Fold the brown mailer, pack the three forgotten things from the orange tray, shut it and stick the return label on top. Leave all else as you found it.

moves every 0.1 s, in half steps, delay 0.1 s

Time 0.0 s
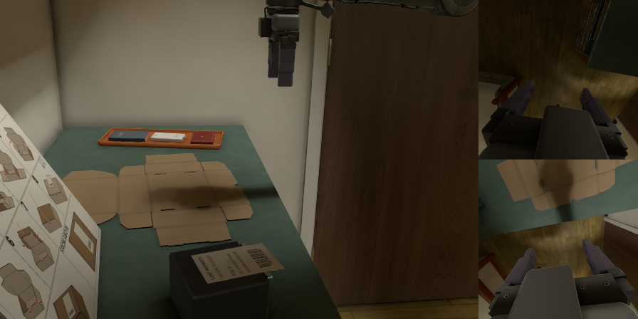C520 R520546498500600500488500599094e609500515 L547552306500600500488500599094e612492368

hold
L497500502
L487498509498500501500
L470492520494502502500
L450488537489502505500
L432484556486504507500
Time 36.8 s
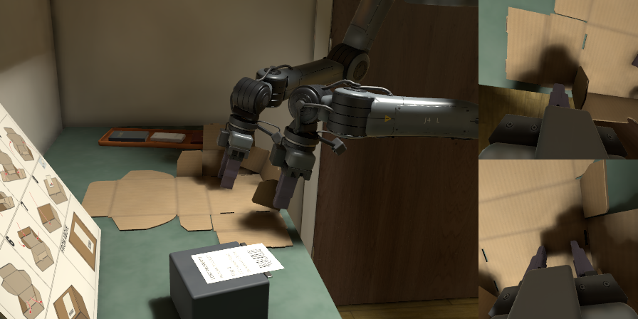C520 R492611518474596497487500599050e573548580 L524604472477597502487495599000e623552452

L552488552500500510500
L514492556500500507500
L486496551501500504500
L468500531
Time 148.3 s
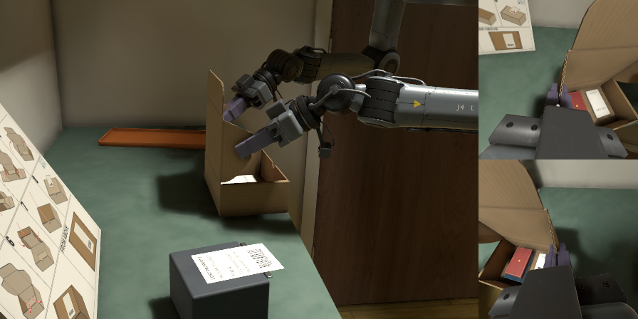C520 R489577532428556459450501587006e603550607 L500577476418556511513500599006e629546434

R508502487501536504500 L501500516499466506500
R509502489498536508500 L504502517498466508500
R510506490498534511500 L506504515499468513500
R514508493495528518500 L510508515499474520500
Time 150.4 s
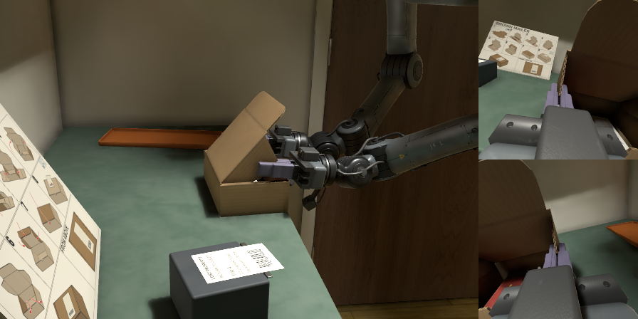C520 R500587531402487487486505599006e613552585 L509587481404488476476496597015e628552464

hold
hold
L504500499
L530502509
L558504514
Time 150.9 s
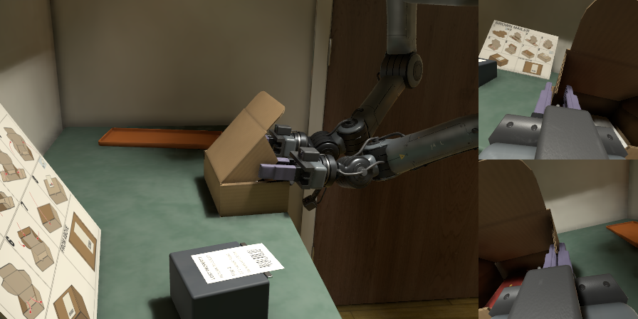C520 R500587531402488487486505599006e613552585 L510587482404488476476496597026e628552464

L573496511501502497503
L572484502500506493508
L554466483500516486500e557478403
L535450469498524479514e544464366
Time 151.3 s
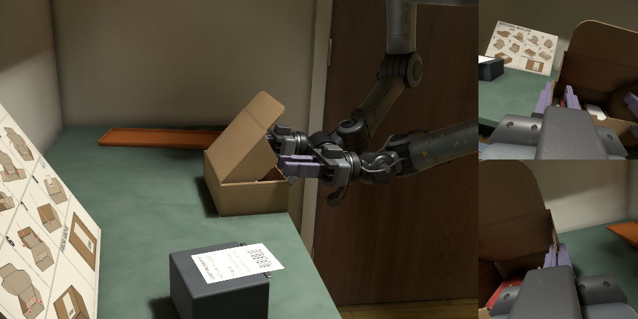C520 R499587531402488487486505599006e612552585 L524586484403491478478496597026e640551460

L520438465497526478500
L511434473497528478505
L495432489496532481500
L483432500497534485505
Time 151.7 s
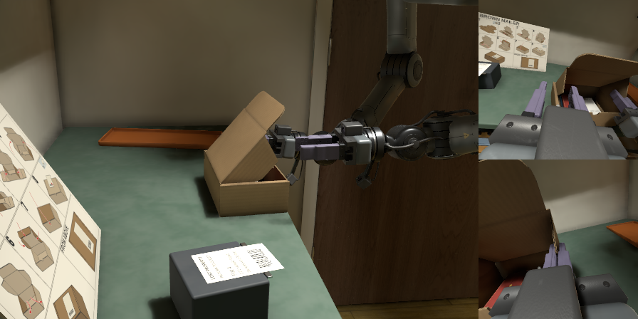C520 R500587530402488487486505599006e612551585 L529574478400508497497500600045e648541431

L473430506498534487500
L468432510498536487505
L467434512498536487500
R500500500 L468438517497534488500
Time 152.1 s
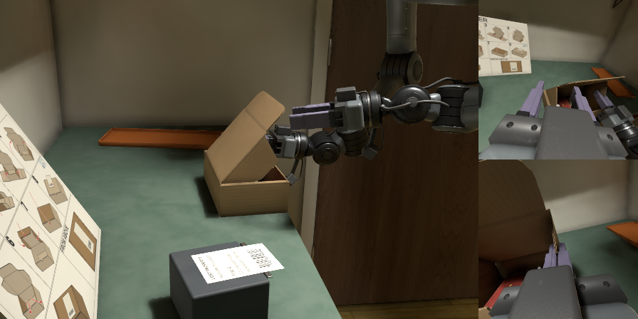C520 R500587530402488487486505599006e612551585 L524559479404519522523501597055e641529410

L471452525488530493500
L473470531482528498500
L476482536476526500500
L479490536472524502500
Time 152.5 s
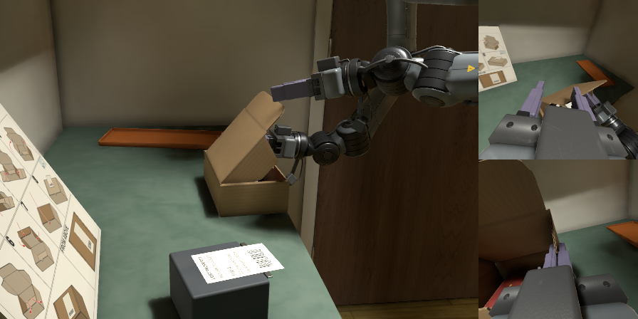C520 R500587530402488487486505599006e612551585 L518548484413528542545507589055e630520399

L478494539472524502500
L479496541472524502500
L479496541472524502500
L479496541472526502500
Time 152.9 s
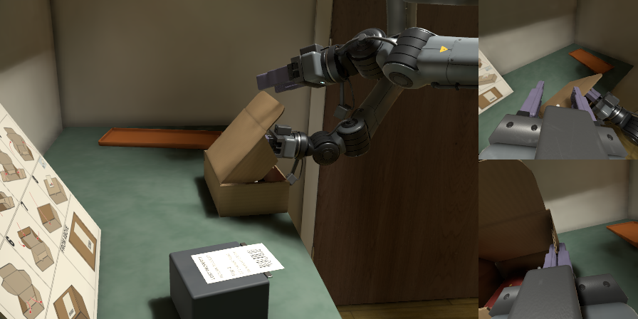C520 R500587530402488487486505599006e612551585 L513546493421537550560526576055e619521400

L478496539472526502500e431496508
L480496538472524502500e429496512
L480496538472524502500e427496518
L481496540472524502500
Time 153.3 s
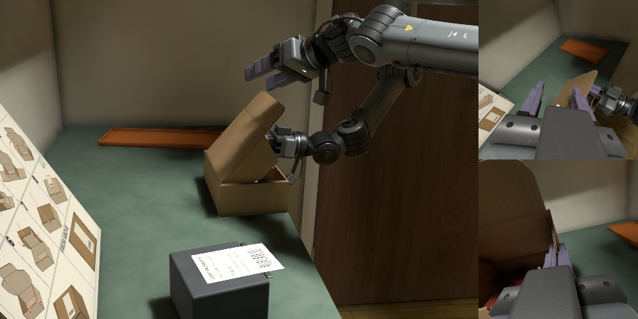C520 R500587530402488487486505599006e613551585 L508545501431547555572541556055e604521403

L480494538472524502500
L480496538472524502500
L479496536472524502500
L481496532475522502500
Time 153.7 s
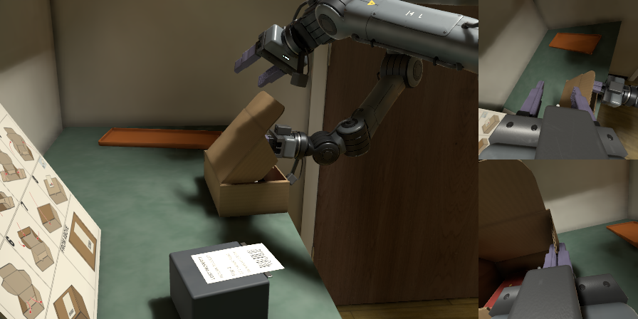C520 R500587530402488487486505599006e613551585 L503544510440557556579552532055e587520409

L489498520484514501500
L497500507
hold
hold
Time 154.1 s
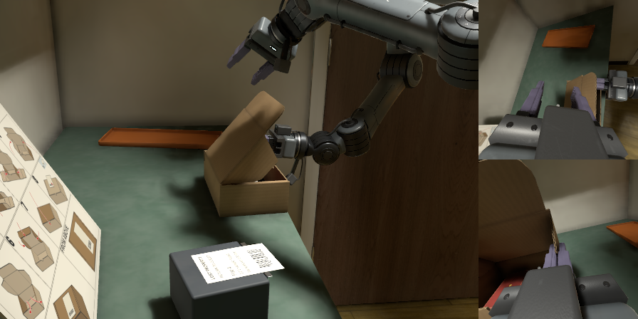C520 R500587530402488487486505599006e613551585 L501544515445563555581556516055e577517413

hold
hold
L502500499
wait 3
L516524502501500494500
L529548504502500489504
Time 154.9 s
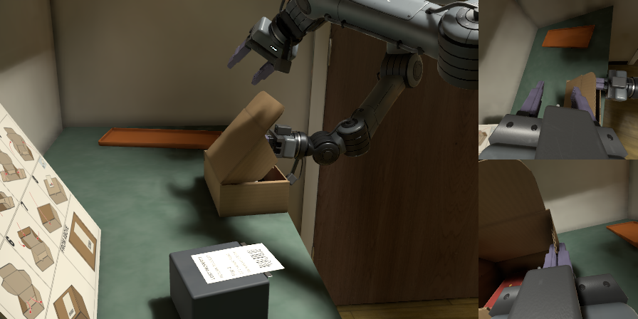C520 R500587530402488487486505599006e612551585 L501544515445564555581556517055e578517413

L532556505503500486500
L528552503503500483507
L521548503504500478500
L517550503504500471503
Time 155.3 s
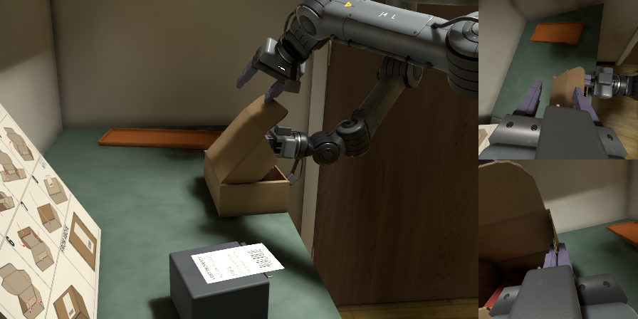C520 R500588531402488487486505599006e612551585 L508556516453568557587545518062e581521414

L510552500506500469500
L506552501504500471500
L500552500503500476500
L496552501502500482488
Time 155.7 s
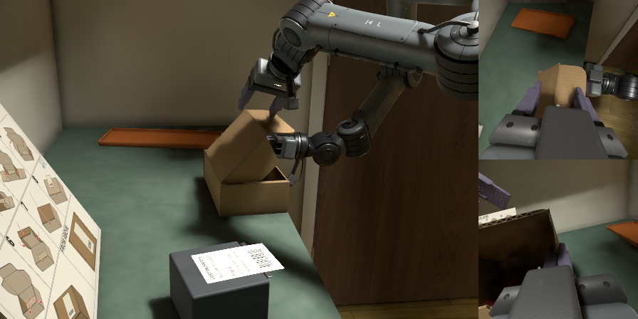C520 R500588530402488487486505599006e612551585 L509566516469574560595524520064e579522417

L494546499500500493500
L494536499498502504480
L489522498495500518500
L489514498494500526500
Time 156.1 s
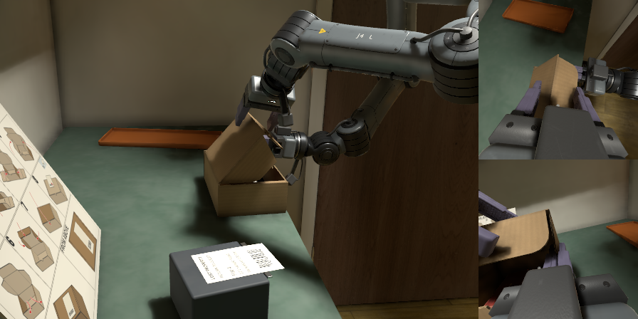C520 R500587530402488487486505599006e612551585 L508574516472574560596521519060e578523419

L497508499495500518500
L504508499497500507497
hold
L503506501
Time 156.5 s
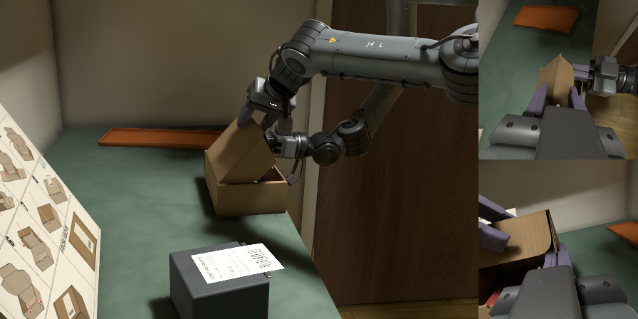C520 R500587530402487487486505599006e612551585 L506574515463572558593533519043e582525418

hold
hold
hold
hold
R500500500 L500500500500500500500
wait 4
L503504501
L503506501499500498500
hold
L503506501
hold
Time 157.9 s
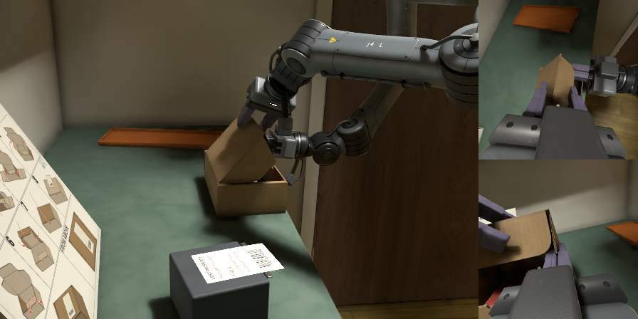C520 R500587531402487487486505599006e613551585 L506574515462572558593533519043e582525418

hold
L506504501502502484508
R500500500500500500514 L506500501504502471515
L506498501505502465500
R503498501 L507496500505502465521
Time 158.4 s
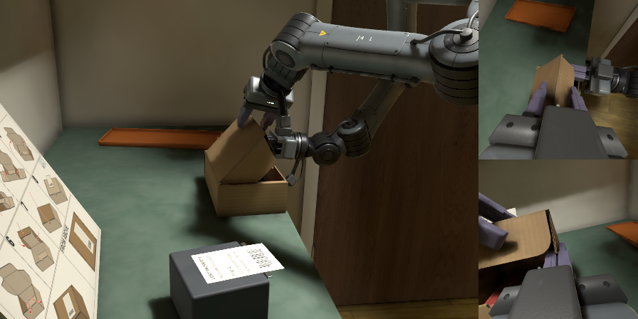C520 R500588531402487487486505599006e613551585 L507574515473575560596520519044e579524420

R527502504 L507496500505502465500
R553506507 L503492501505502468500
R566510511499500498500 L503494501504500481500
R557506517499500496500
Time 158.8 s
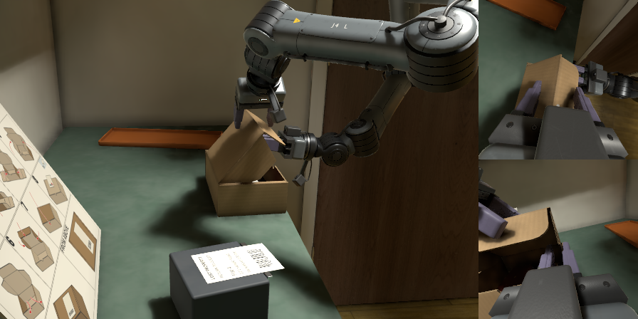C520 R507588532402488487486505599020e617551586 L508572515492577564598495518065e571521424

R531504520497496485500
R505502521492494474500
R493498522491494470500
R491498518492492467500
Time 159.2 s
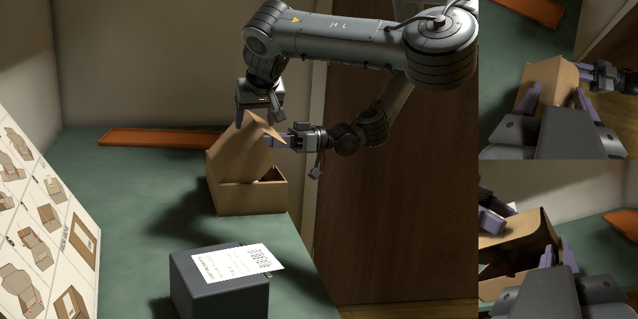C520 R513589536401501484484511598020e624549594 L508572515493577564598494518065e570520425

R488498518492492467500
R483498514493492468500
R470504506499492470500
R457506498503494469500
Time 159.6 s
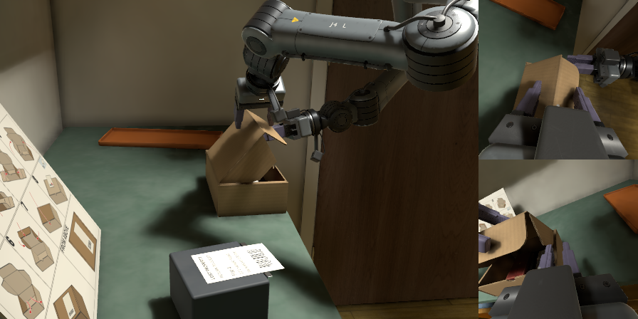C520 R509589539406524478482520596020e625547604 L508572515493577564598494518065e570520425

R450506490503494469500
R456508489504494471500
R474512494505496482500
R493516497
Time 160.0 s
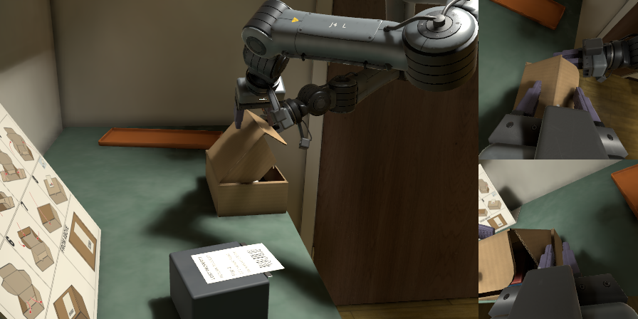C520 R499590538414545475483521596020e617549605 L508572515493577564598494518065e570520425

R504518499 L500500500
R506514501 L500502500499500503495
R510520500e499498506 L498506501497500514500
R513524501 L499510498496500527490
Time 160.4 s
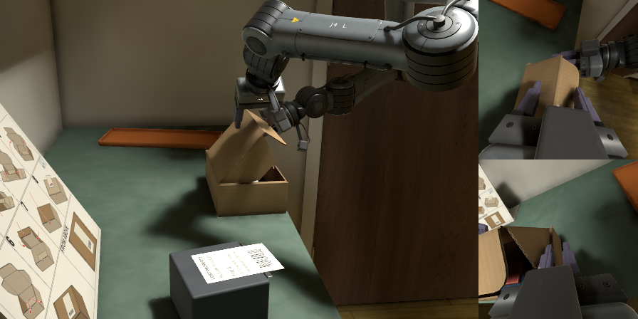C520 R499593538414545475483521596020e616549604 L508573515491577564598497518065e570520425

R514524500 L502512499494500533500
L504514499494500533485
L504514499494500533500
L507518500494500533495
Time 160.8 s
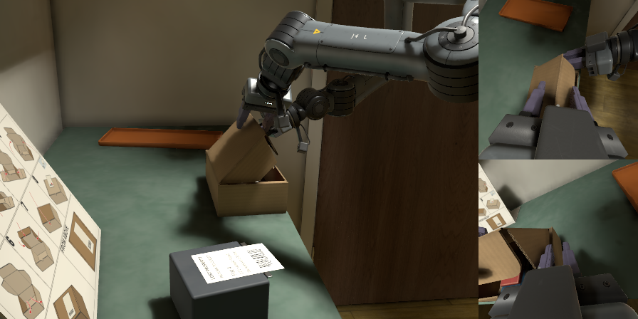C520 R499593538413543475483522596020e616549605 L507575515473575560596521517050e577523421

L509518499495500535500
L510520500495500535497
L510522500494500533500
L513524501494500531497
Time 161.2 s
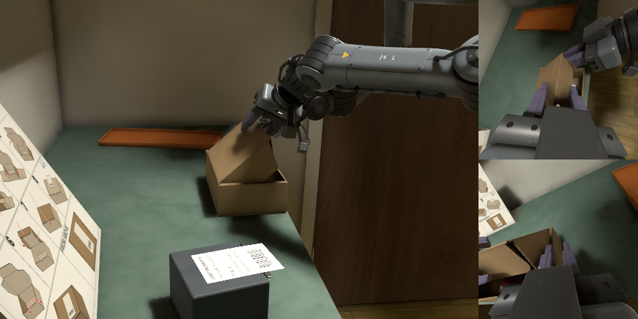C520 R499593538413543475483522596020e616549605 L508578516455568557588546515042e588527417

L513526501495498528500
L516528502495498525500
L517530500498500516500
L517530500
